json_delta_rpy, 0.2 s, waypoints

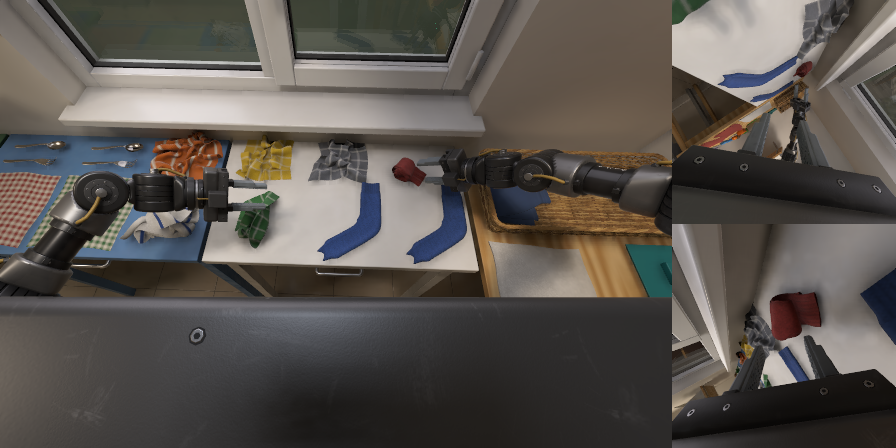R 598 -263 886, 46 61 -65, -38 -52 -76, 55. L 448 177 990, 21 -89 -41, 69 -16 70, 38. Base. Head 0 64. Camera 112 0 1538, 44 0 -90, 0 -100 0

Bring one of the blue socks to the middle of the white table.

{"right": {"position": {"x": -0.9, "y": -2.0, "z": 2.8}, "rotation": {"roll": 0.1, "pitch": 0.0, "yaw": 0.1}}, "left": {"position": {"x": 0.2, "y": 0.1, "z": -0.1}}}
